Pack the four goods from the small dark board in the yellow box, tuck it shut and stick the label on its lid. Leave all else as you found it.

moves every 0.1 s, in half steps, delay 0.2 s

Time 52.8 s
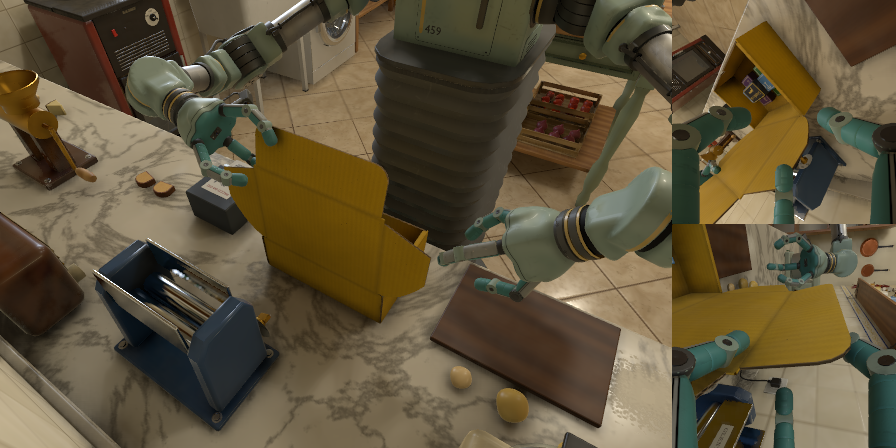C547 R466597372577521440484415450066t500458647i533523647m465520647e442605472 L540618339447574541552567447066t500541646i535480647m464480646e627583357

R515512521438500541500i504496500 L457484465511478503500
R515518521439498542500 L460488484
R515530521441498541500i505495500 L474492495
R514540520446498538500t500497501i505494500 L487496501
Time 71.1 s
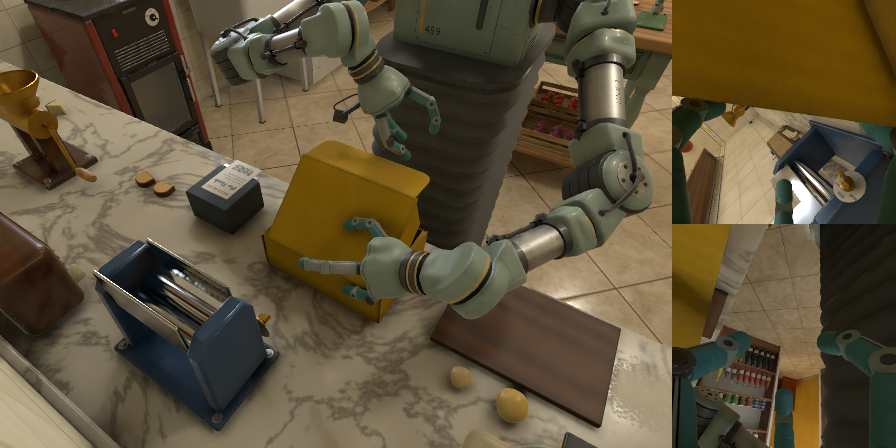C547 R532619412555582489545482588066t500459646i535521646m464521647e447597457 L493637356429546553532588465110t500563647i554468647m446469646e594606364

R493544488 L503500505496502500500
R491546489 Lt500501500
R490544487 L505500504495502503500
R490546487 L506500506493504504500i504505500
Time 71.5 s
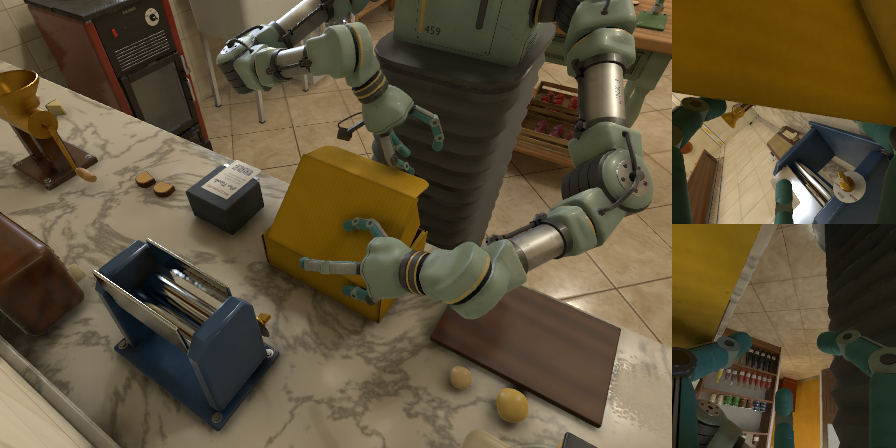C547 R532627410556582488545482588065t500460646i535521646m464521647e448601459 L493637356429547553532588464109t500563647i554469647m446469646e594606364

R490544487 L507500508490506506500
R489544485t500498501 L508500509488506507500
R489542485 L508500509487508510500
R490538483t500497501 L510500508487508510500i505504500
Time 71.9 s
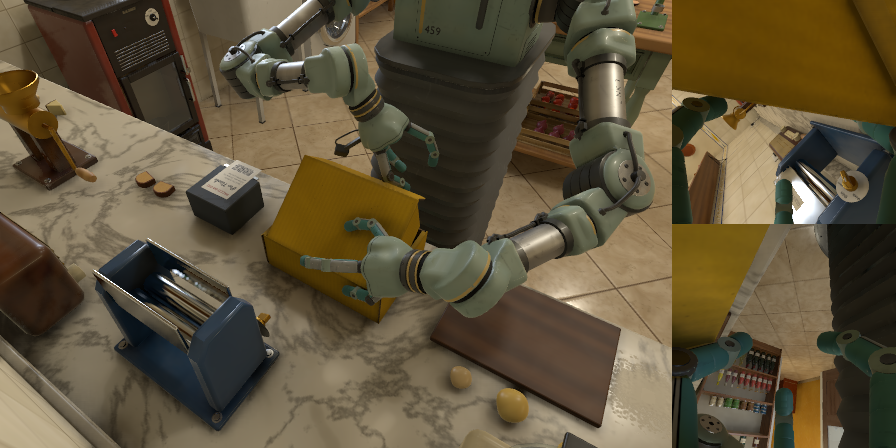C547 R530634407556582488545483588065t500461646i535521646m464521647e449604461 L494637357429547553529587461109t500563647i554469647m446469646e595606364

R491528484t500497500 L508500509489508509500
R492518486 L507500508490506506500
R495510491t500498499 Li507503499
Rt500498499
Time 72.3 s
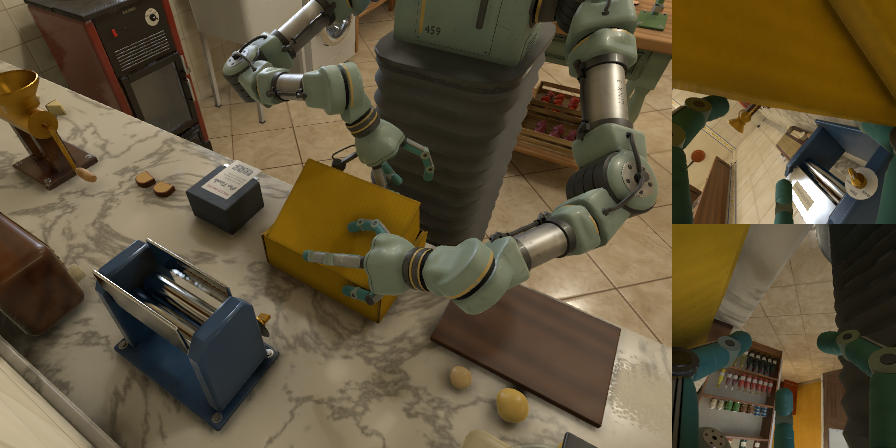C547 R529640405555582488545483588065t500460647i535521646m464521647e449606462 L495637357429547553524586456109t500563647i553470647m446469646e597607364

Li508502499
Li509502499
hold
Li510502498
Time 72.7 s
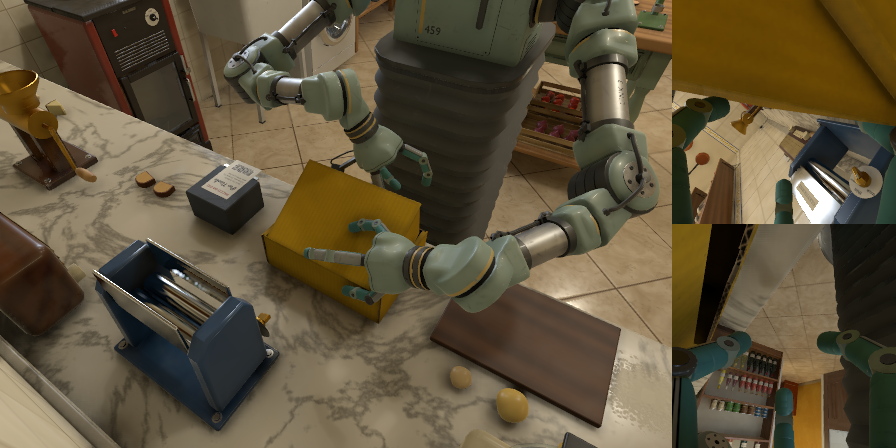C547 R528641404555582488545483588066t500459646i535521646m464521647e449607462 L495637358429547552522586453108t500563647i552470647m446469646e597607364

Li510501498
R500498500 L505502504498502501500i511501498
R498502501 L505502504495504503500
R499506503 L506502506493506504500
R499508503501500497500t500497500 L508502507490506506500i511501499
R499510503 L510504508490508506500
